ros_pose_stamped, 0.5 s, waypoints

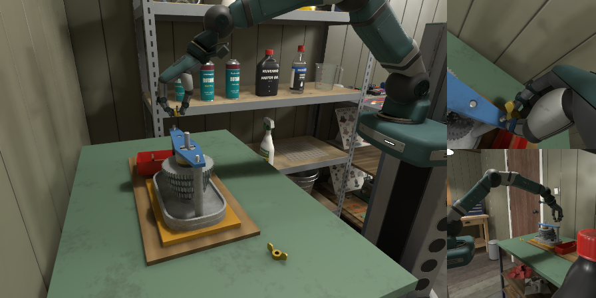R 755 81 1003, 0 0 -100, 100 9 0, 10, tips 16 35 124, 23 62 125, 6 59 125. Camera 716 764 1176, -11 -92 -38, -99 12 1
pose: {position: {x: 0.7552, y: 0.0810, z: 1.0031}, orientation: {x: -0.673, y: -0.740, z: 0.001, w: 0.001}}
gripper: {position: 0.0102}
thumb: {thumb_x: 0.0157, thumb_y: 0.0350, thumb_z: 0.1239}
index: {index_x: 0.0235, index_y: 0.0617, index_z: 0.1252}
middle: {middle_x: 0.0056, middle_y: 0.0588, middle_z: 0.1248}

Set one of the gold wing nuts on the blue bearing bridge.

pose: {position: {x: 0.7634, y: 0.0825, z: 0.9858}, orientation: {x: -0.672, y: -0.740, z: -0.001, w: -0.001}}
gripper: {position: 0.0000}
thumb: {thumb_x: 0.0157, thumb_y: 0.0460, thumb_z: 0.1199}
index: {index_x: 0.0226, index_y: 0.0557, index_z: 0.1233}
middle: {middle_x: 0.0056, middle_y: 0.0548, middle_z: 0.1228}
